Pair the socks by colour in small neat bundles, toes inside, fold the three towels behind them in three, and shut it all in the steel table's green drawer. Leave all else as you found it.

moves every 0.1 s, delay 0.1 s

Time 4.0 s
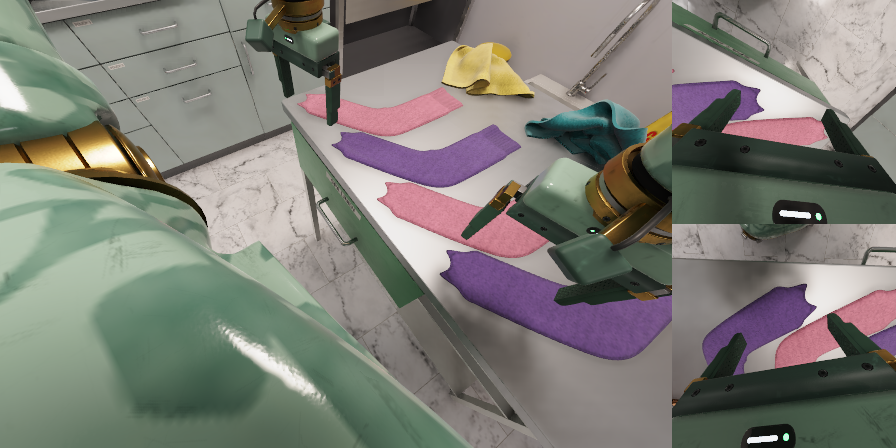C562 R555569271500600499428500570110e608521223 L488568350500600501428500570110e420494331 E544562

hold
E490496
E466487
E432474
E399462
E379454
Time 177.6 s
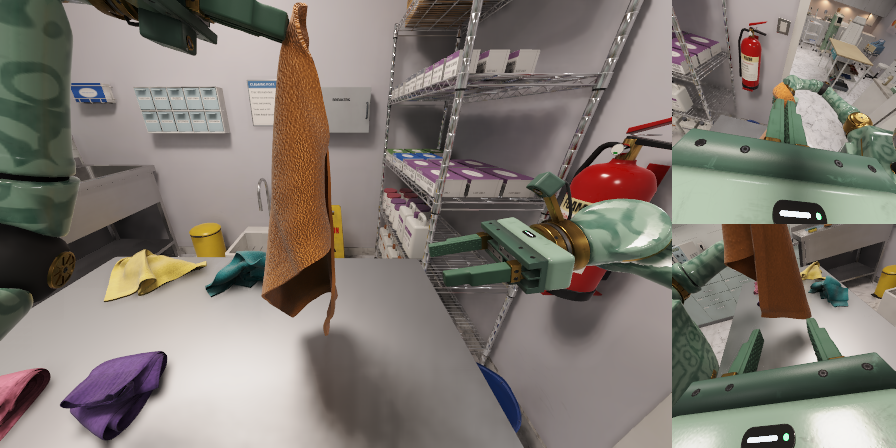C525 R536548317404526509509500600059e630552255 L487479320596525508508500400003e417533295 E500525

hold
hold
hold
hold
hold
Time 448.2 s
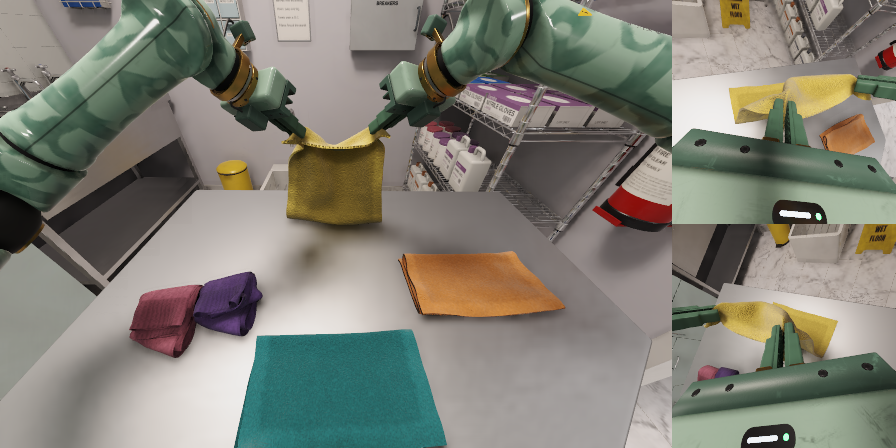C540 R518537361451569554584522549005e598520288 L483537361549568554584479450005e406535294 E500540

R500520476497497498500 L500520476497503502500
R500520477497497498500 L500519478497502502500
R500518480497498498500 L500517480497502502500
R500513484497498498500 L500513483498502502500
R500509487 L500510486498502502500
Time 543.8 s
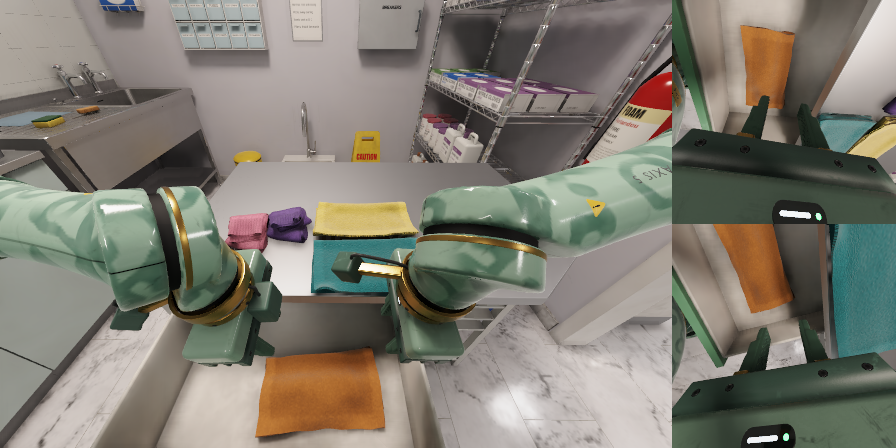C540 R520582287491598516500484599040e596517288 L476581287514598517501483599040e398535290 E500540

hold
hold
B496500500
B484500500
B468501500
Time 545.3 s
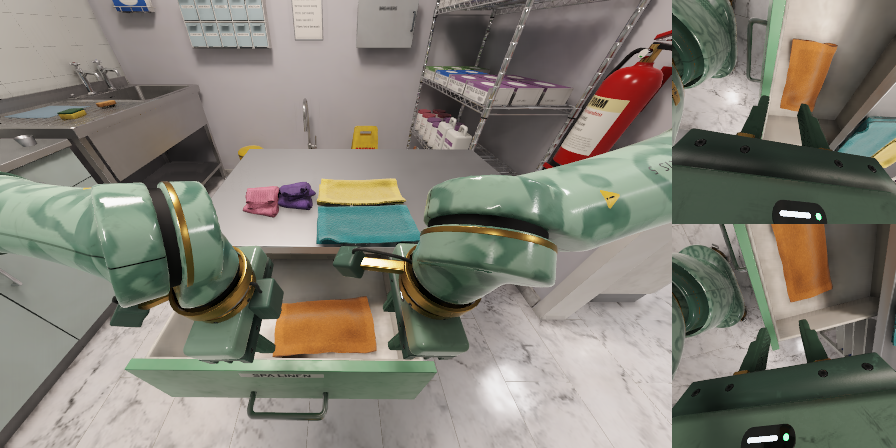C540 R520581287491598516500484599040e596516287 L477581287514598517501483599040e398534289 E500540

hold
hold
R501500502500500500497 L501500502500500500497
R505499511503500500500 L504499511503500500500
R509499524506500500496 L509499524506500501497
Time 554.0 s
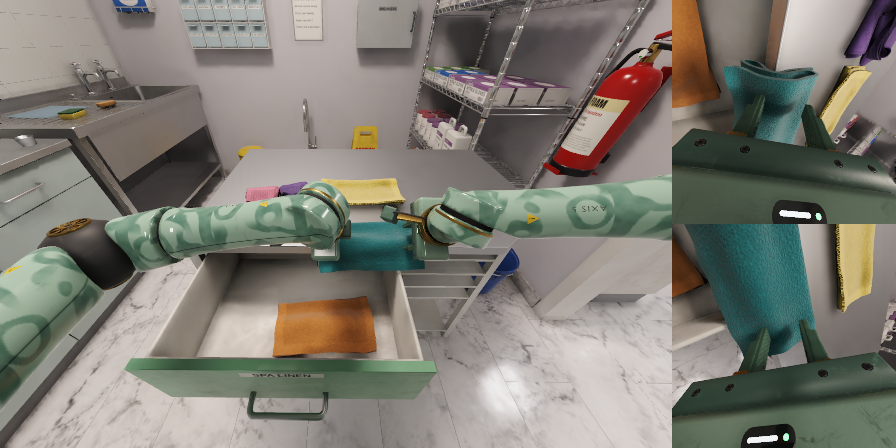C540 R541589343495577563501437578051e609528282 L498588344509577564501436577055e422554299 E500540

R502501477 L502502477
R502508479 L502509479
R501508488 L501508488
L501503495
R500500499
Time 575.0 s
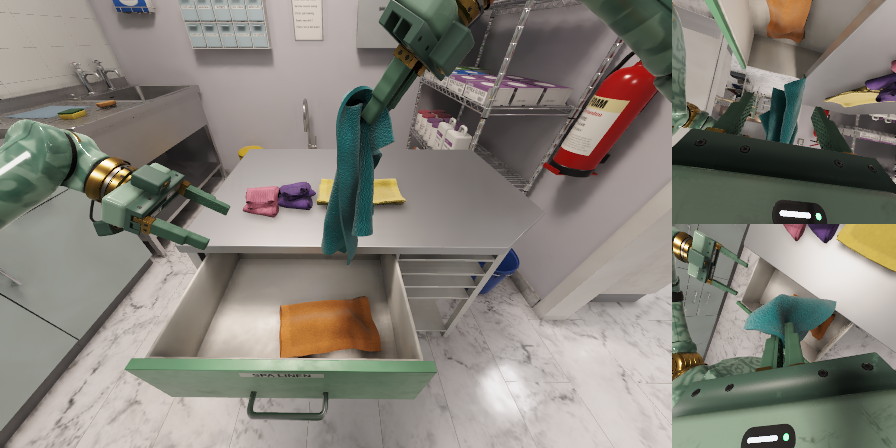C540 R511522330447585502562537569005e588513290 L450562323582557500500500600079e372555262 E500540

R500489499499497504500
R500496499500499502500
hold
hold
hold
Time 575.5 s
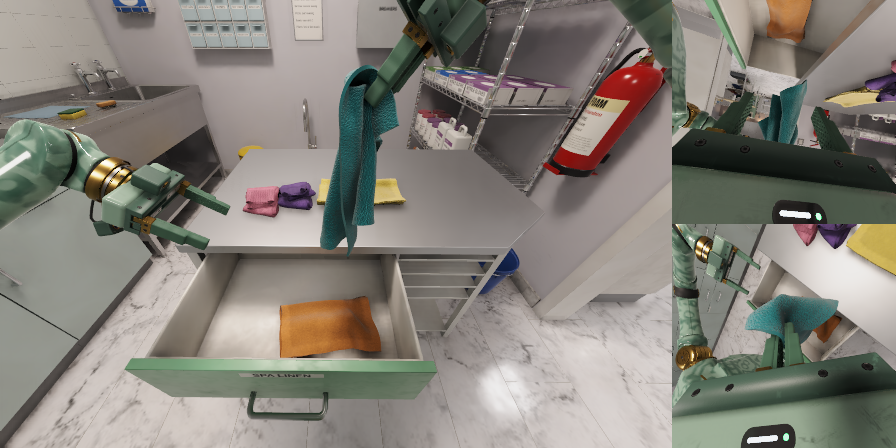C540 R511518330442582500558540571005e589512290 L449562323582557500500500600079e372555262 E500540

hold
hold
hold
hold
hold
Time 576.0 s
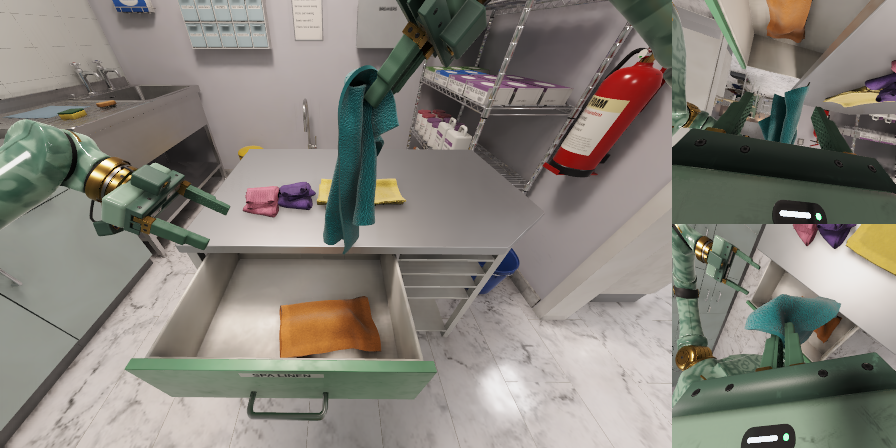C540 R511518330443582500558540571005e589512290 L450562323582557500500500600079e372555262 E500540

hold
hold
hold
hold
hold
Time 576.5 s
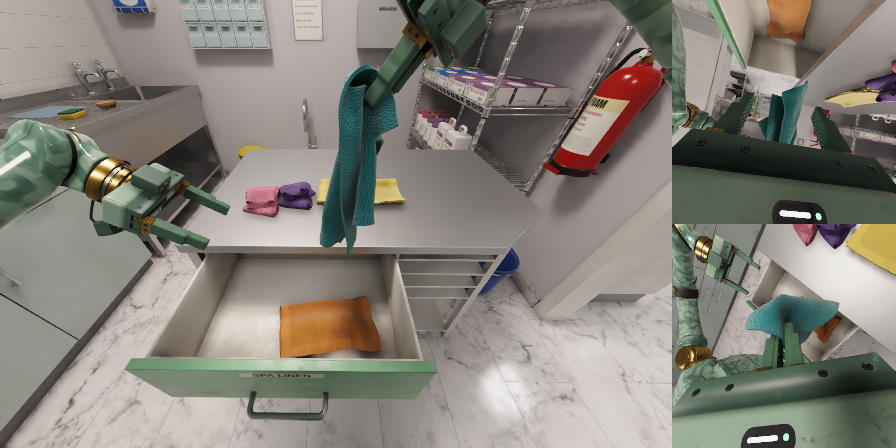C540 R511518330443582500558540571005e589512290 L450562323582557500500500600079e372555262 E500540

hold
hold
hold
hold
R500498499499502501500 L504500498500498499500
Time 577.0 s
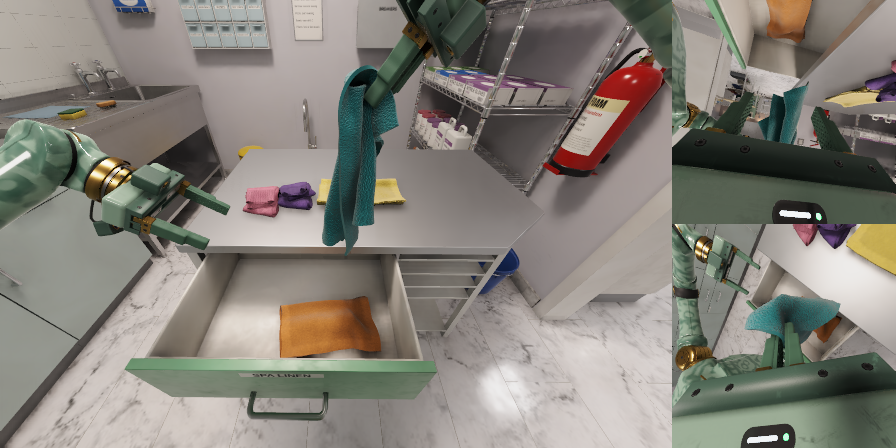C540 R511518330443582500558540571005e589512290 L450562323582557500500500600079e372555262 E500540

R500497499499506501500 L508500496501496497500
R500495498500509500500 L512499495501494495500
R500494497500511500500 L515499494502493495497
R500494498500512500500 L516499494502492494500
R500495498500512500500 L516500494502492494500
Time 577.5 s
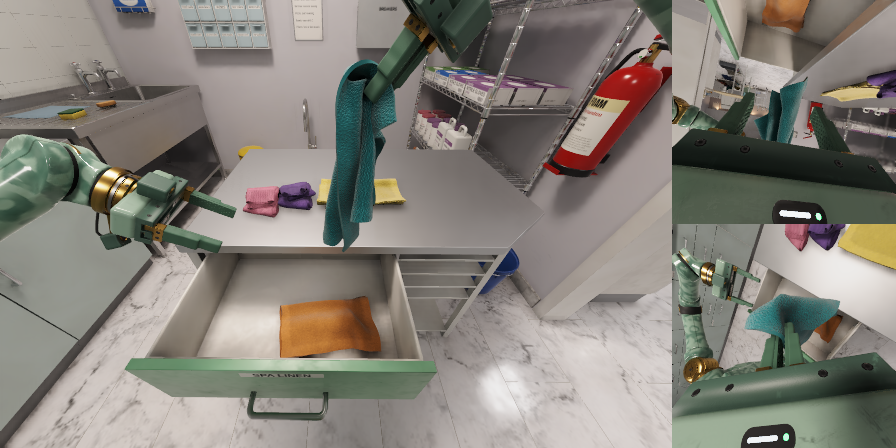C540 R511516330443582508567541562005e590512289 L455562321585551509491498600076e371556259 E500540

R500495498500512500500 L515499495502493494500
R500494498500513500500 L515499494502493494500
R501494498500513500500 L515500494501492494500
R501494498500512500500 L515500494501492494497
R500495498500512500500 L515500495502492494500
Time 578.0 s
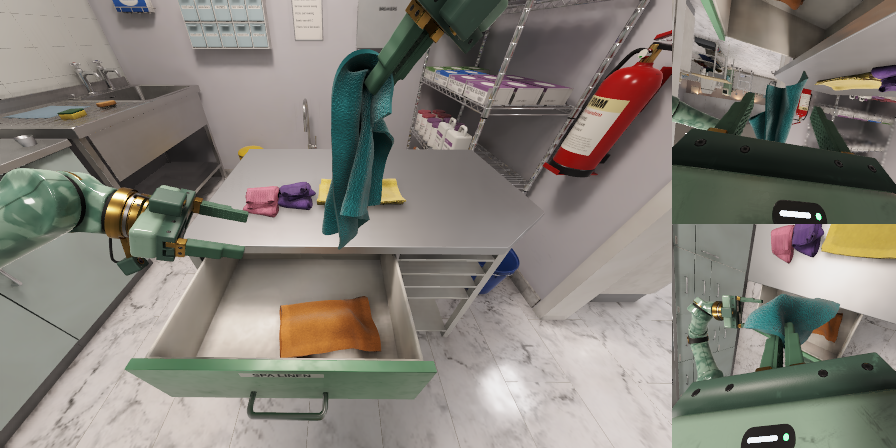C540 R512514329446582520579541545005e592510287 L463562318588541522477498597076e369558254 E500540

R500495499500512500500e499499500 L515500495502493495500
R501494498500512500500e499497499 L515500494502493495500
R501494498500512500500 L515499494502492494500
R501495498500513500500 L515500494501492494500
R500495498500513500500 L514499495501492494500
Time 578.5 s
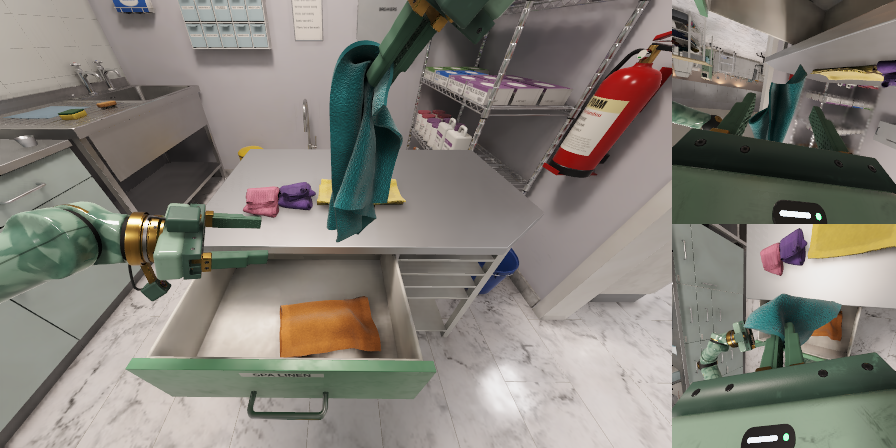C540 R512511329452582532587541527005e592508286 L471563316588531536463497593073e368559251 E500540

R501495497500512500500 L514499494502492494497
R501494497500512500500 L515500494502493495500
R501494498500511500500 L514500494502494495500
R501496498500510500500 L512500496502494495500e506516503
R501496498500508500500 L509499496502494496500e506516502
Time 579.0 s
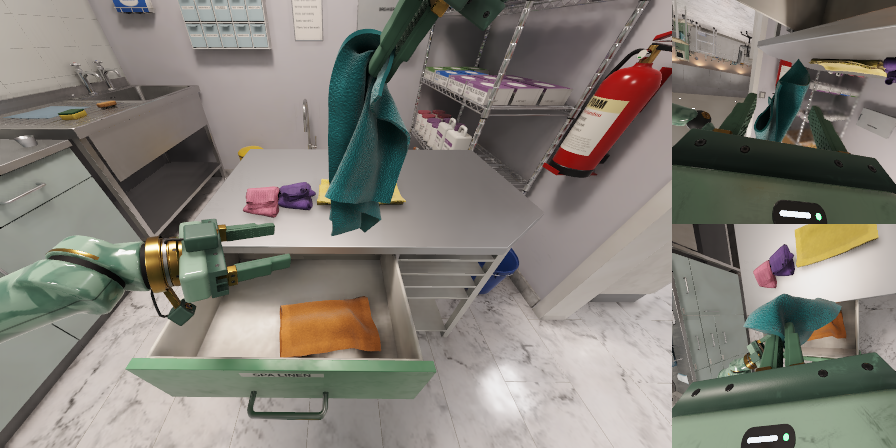C540 R512509328460582541591541508005e591504285 L478563313586521547452499588070e369563252 E500540

R501497498500506500500 L507499497501496497500
R500498499500504500500
R500499500 L501500499500499500500
hold
hold
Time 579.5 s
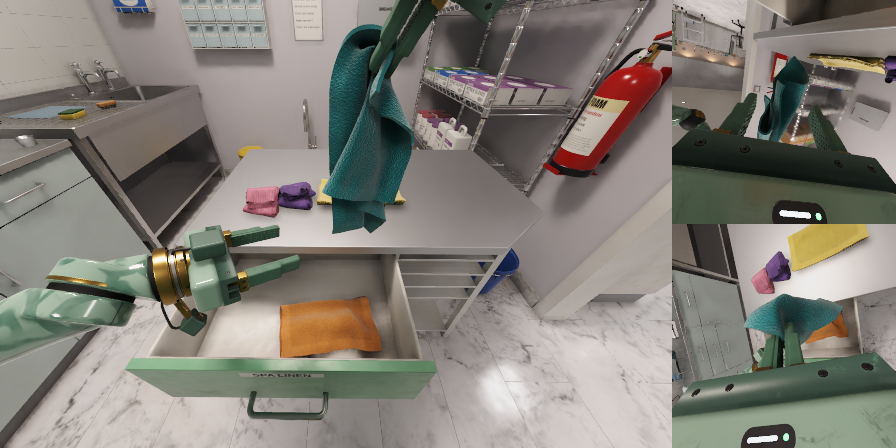C540 R512508328463582544591540501005e590502284 L481563312584518552447500585070e371568252 E500540

R500499499 L500499500
hold
hold
hold
hold
hold
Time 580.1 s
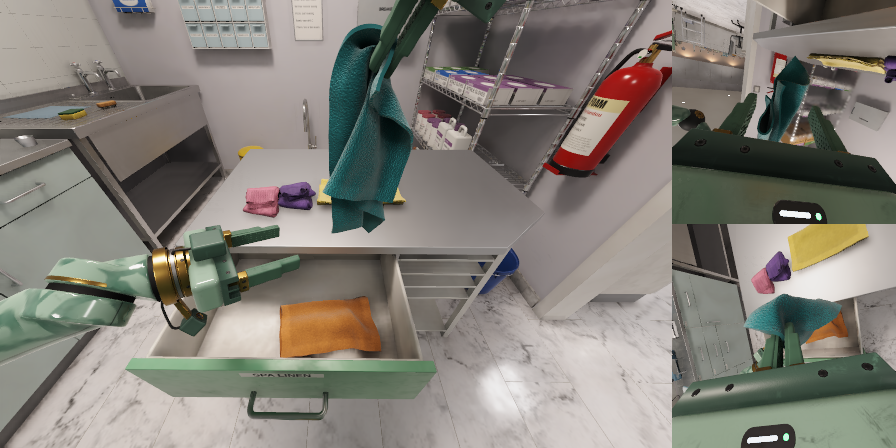C540 R512508328463582544591541501005e590502284 L481563312584518552447500585070e371568252 E500540

hold
hold
hold
hold
hold
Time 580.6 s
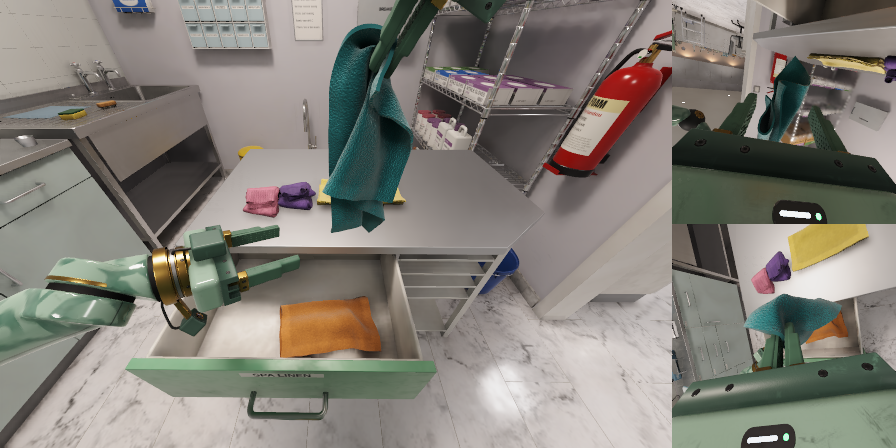C540 R512508328463582544591540501005e590502284 L481563312584518552447500585070e371568252 E500540

hold
hold
hold
hold
hold
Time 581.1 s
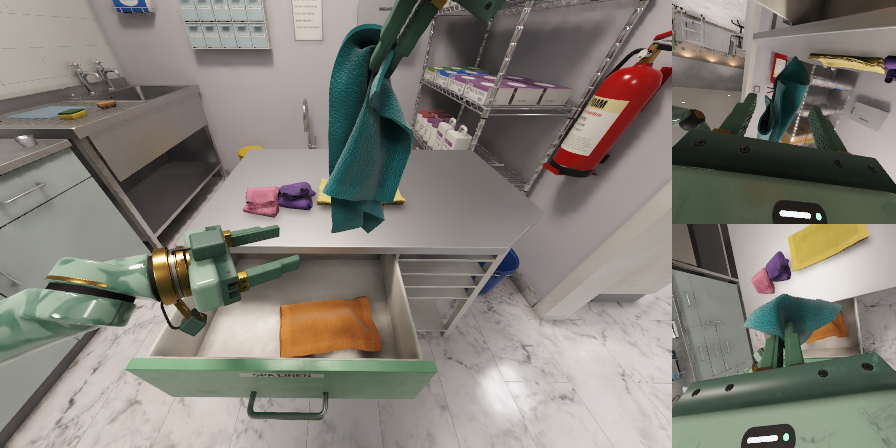C540 R512508328463582544591540501005e590502284 L481563312584518552447500585070e371568252 E500540

hold
hold
hold
hold
hold
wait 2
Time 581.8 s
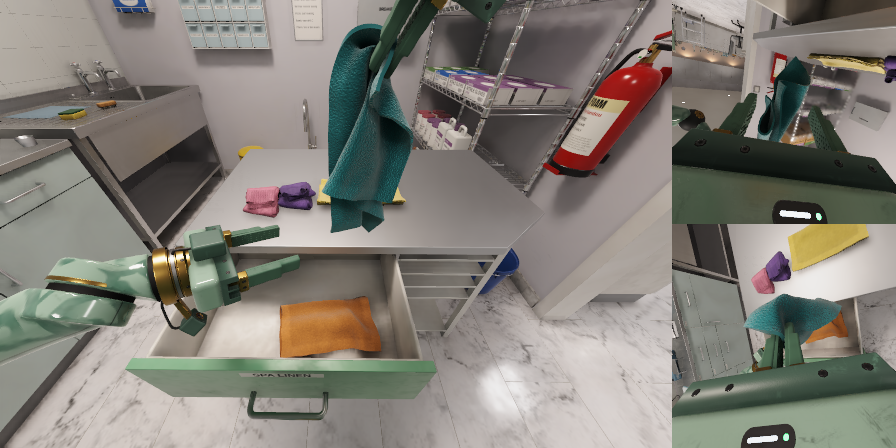C540 R512508328463582544591540501005e590502284 L481563312584518552447500585070e371568252 E500540

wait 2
L505499504500502500497
L510498509500504500500
L516498514500505500493
L519498515500506500500
L521499514500507501495
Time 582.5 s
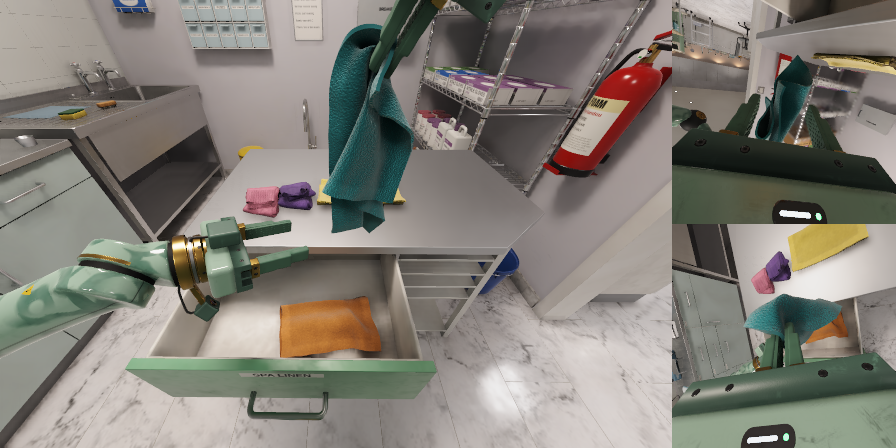C540 R512508328463582544591540501005e590502284 L486562317586518547452500588062e374569258 E500540

L522499513500506501492
L523500513500504501500
L523500512500503501500
L522500510500503501500
L520501507499502501496
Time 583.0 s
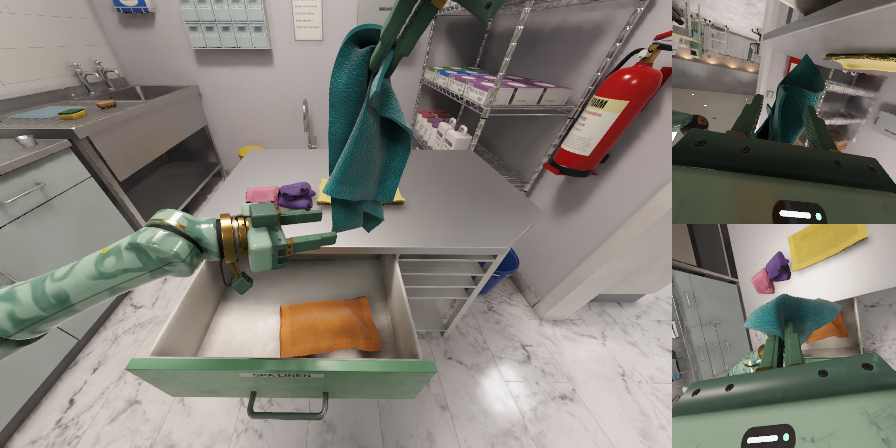C540 R512508328463582544591540501005e590502284 L497562324590520539460500592054e384570271 E500540

L516501505499502500500
L513501504
L507500502
hold
L500499499
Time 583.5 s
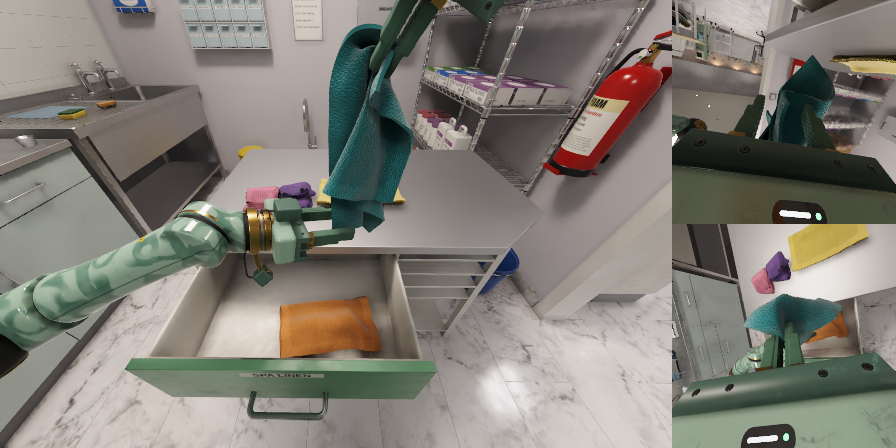C540 R512508328463582544591541501005e590502284 L504563326591520537463500593050e391571277 E500540

hold
hold
L500499499500500501492
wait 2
L500500500500500500492
hold
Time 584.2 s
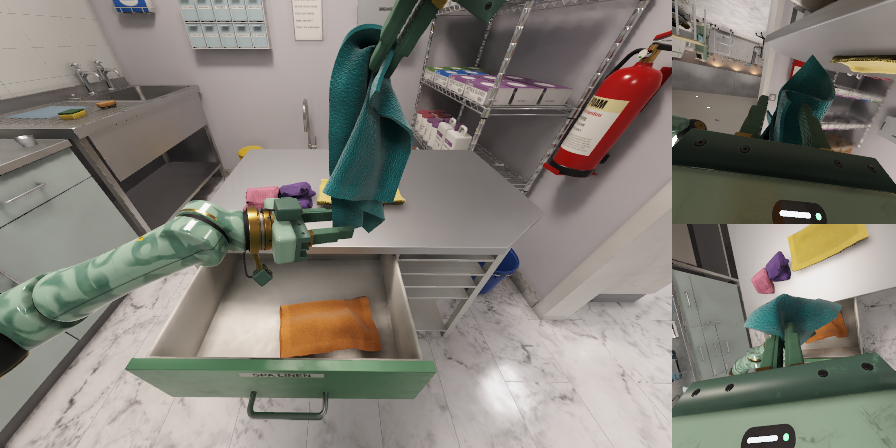C540 R512508328463582544591541501005e590502284 L504563326591521537462500593042e391571277 E500540

hold
L500499499501500500492
hold
L500499499500500500492
hold
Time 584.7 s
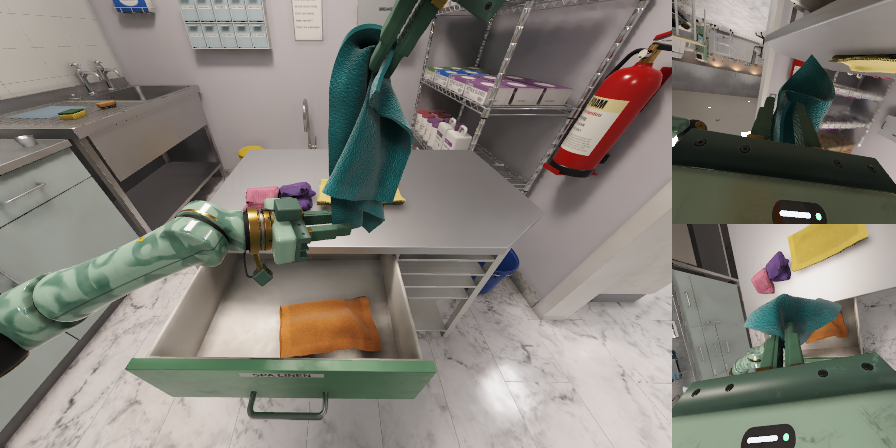C540 R512508328463582544591541501005e590502284 L504563326591521537462499593026e391571277 E500540

hold
L500500499500500500492
hold
L500500499500500500496
L500499500
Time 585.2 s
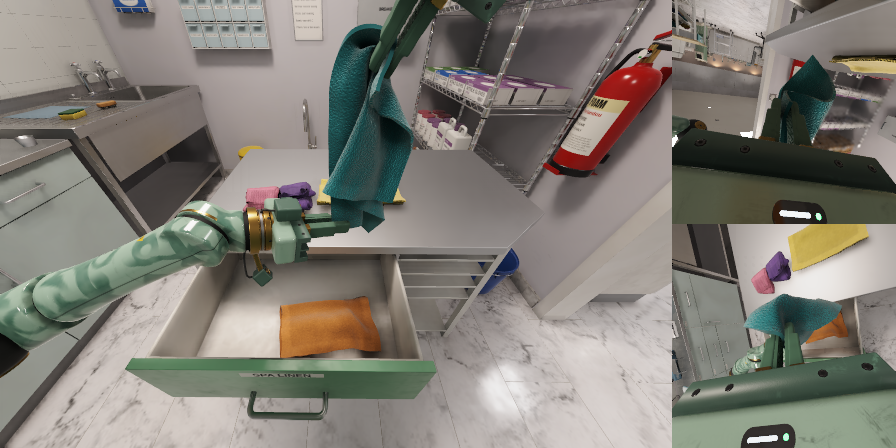C540 R512508328463582544591541501005e590502284 L504563326591521537462500593010e391571277 E500540

L500499500500500500497
hold
hold
hold
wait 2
R502500499500499500500 L497495499504502502500
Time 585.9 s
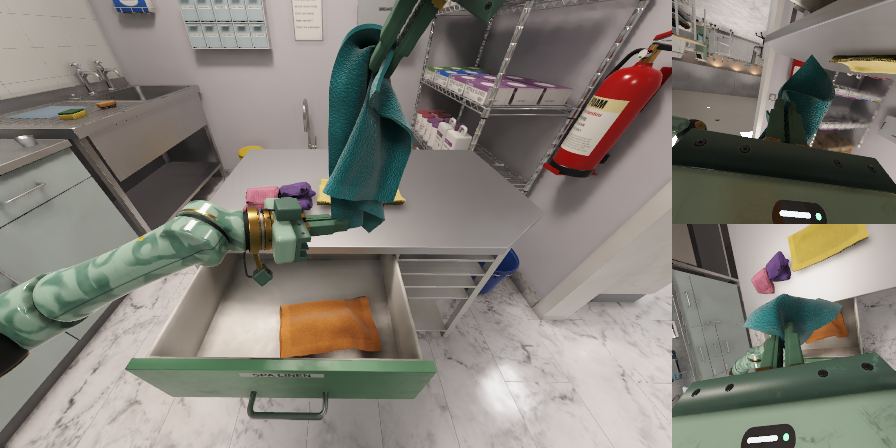C540 R512508328463582544591540501005e590502284 L504563326591521537462500593003e391571277 E500540

R504500499500497500500 L494489499508504504500
R506501499500496500500 L492484498512505506500
R507502499500495500500 L491482498514506508500
R507502499500494500500 L490481498515507509500
R507503500500494500500 L489480499516507509500
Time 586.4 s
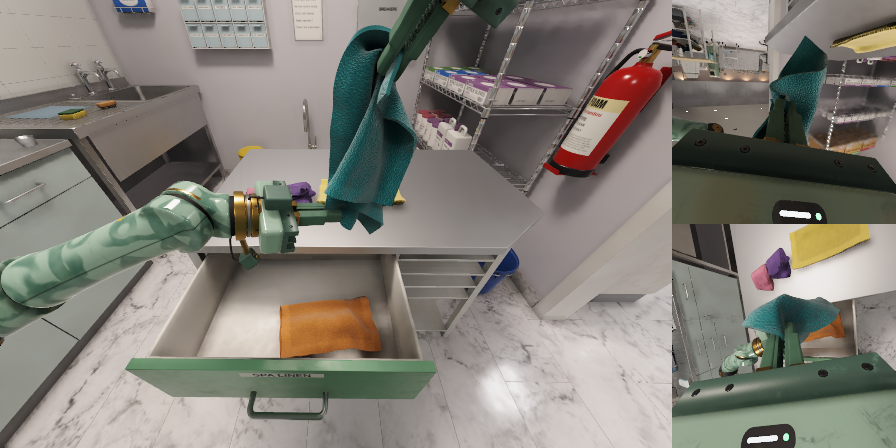C540 R515509328460582541591540507005e592504284 L501556326591523534471480593003e388564278 E500540

R507503500500494500500 L489481499516507509500
R506504499500494500500 L489482499516507509500
R505504499500494500500 L490482499515506509500
R504504499500494500500 L490482499515506509500
R503504499500493500500 L490483499516507509500
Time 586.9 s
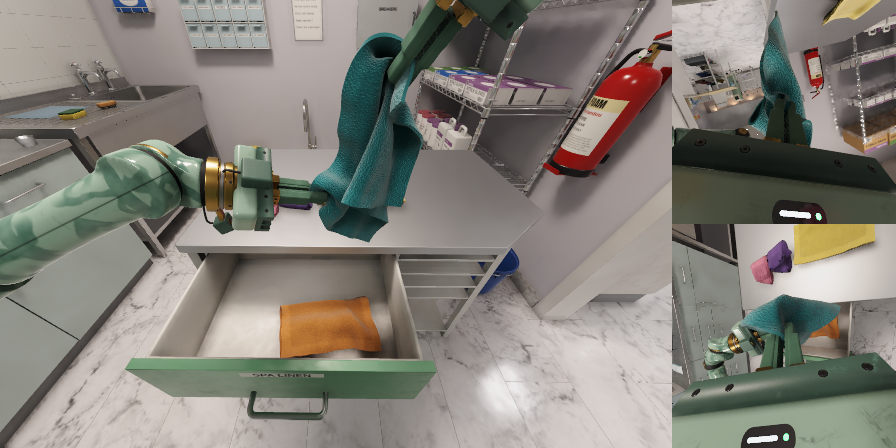C540 R518511328456582537590541517005e596507283 L495547325591529530487451586003e385556278 E500540

R502504499500493500500 L490484499516507508500
R501504499500494500500 L490483499515507508500
R500505499500494500500 L489484499516507508500
R499505499501494500500 L490484499516508507500
R499506499501495500500 L490484499516508506500
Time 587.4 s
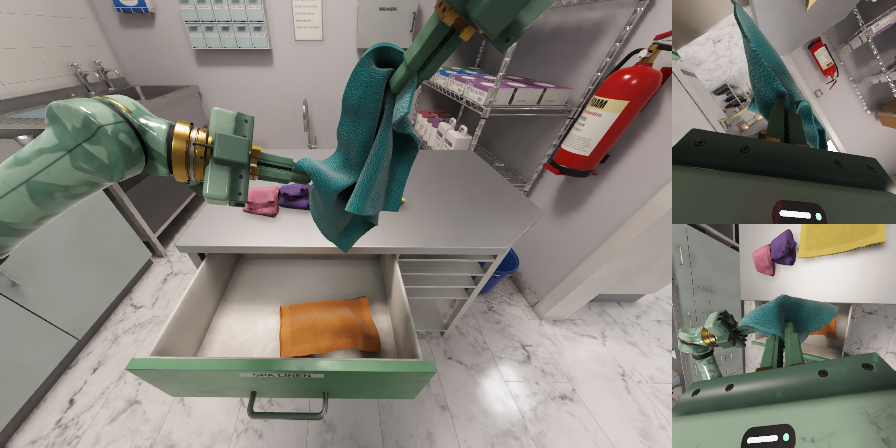C540 R519514328452582531587541527005e598510284 L489538325590534528506428569003e383551278 E500540

R499507499500495500500 L491483499516508506500
R499507499500494500500 L491484498516508507500
R498507500500494500500 L491484498516508507500
R498508500500495500500 L491484499516508506500
R498509500500495500500 L491484499515508506500
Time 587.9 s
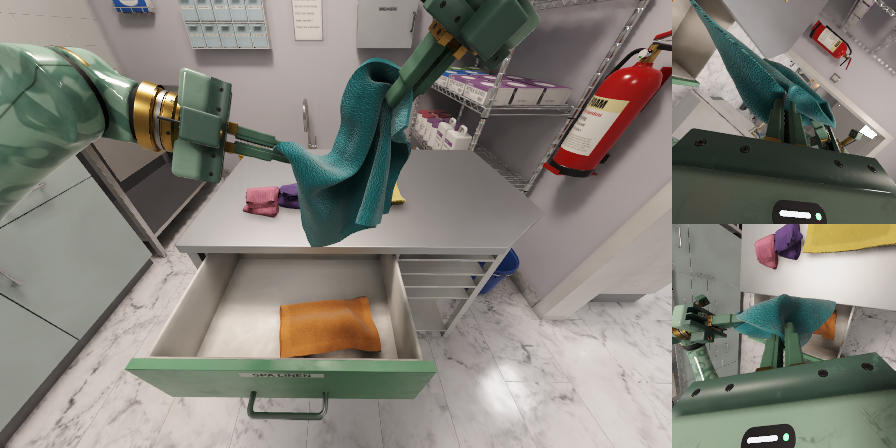C540 R518518328449582527584541535005e598513285 L484530325589537525524413544003e383548278 E500540

R499509499500494500500 L490485499515508507500
R498509499500494500500 L491485499516509507500
R498509499500495500500 L491485499516509507500
R498509499501495500500 L491487499516508507500
R498509499501494501500 L490487499516508506500
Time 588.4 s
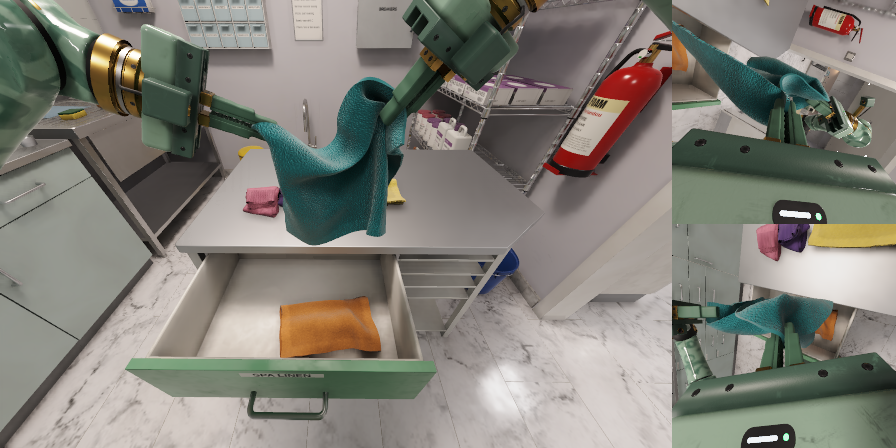C540 R517523328447582522581541543005e599517286 L479523325588541523539409514003e385545279 E500540

R497510499500494500500 L490488499516508506500e500493500
R497510499500495500500 L490489499516508506500
R497510499500495500500 L490490498516508507500
R498510499500495500500 L490491499515508507500
R497510499500494500500 L490492499515509506500
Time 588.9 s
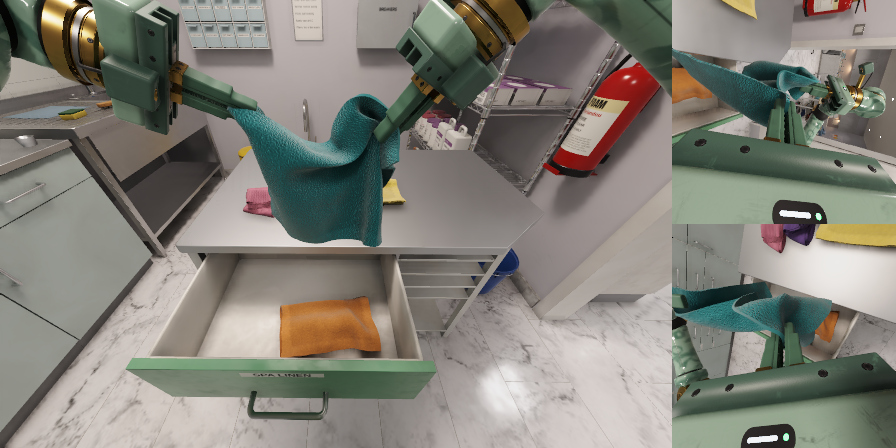C540 R515528328445582517576541550005e599521287 L474517324586545523549415481003e385543280 E500540

R496510498500494500500 L489492499516509506500
R496510498500495500500 L489493498516509506500
R495510498500495500500 L489493498516509505500
R494511498500494500500 L489493498515510505500
R493511498501494500500 L488494498515510505500
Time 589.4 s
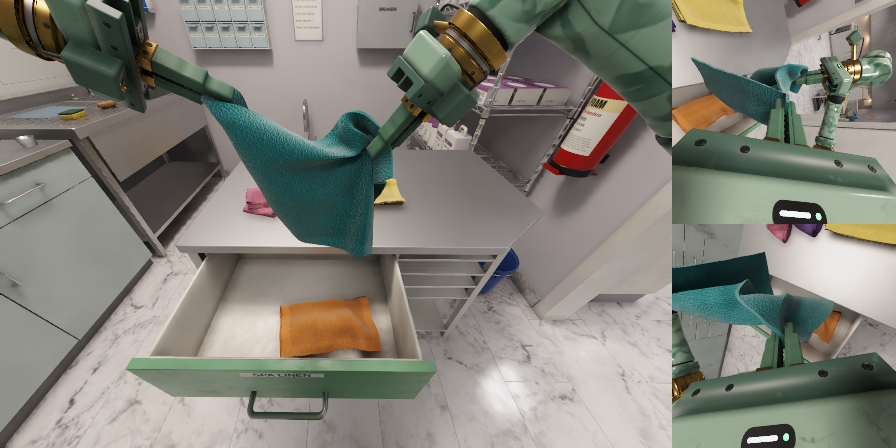C540 R513534327444582511571541557005e599524289 L468514324585547522552430451003e385542280 E500540

R492511498501495500500 L488494498515510505500
R491511497500495500500 L488494498516509506500
R490512497500494500500 L488494498516509506500
R490512498500494500500 L488495498515510505500
R490512498500495500500 L488496498515510505500
